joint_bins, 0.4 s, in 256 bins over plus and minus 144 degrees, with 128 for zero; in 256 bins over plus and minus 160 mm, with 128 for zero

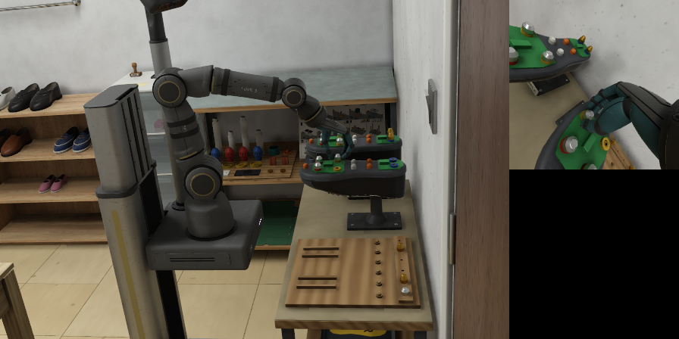R joints -11 -17 -4 122 5 40 -10, 419 65 192, -1 0 -100, 97 23 -1, 20, tips 13 23 104, 20 56 105, 5 56 105. Torso joints 406. Base. Camera 515 -1448 790, -20 90 -38, 98 17 -11

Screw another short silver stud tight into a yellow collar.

120 142 111 115 151 153 73 57 128 130 128 128 126 128 128 126 128 128 128 128 128
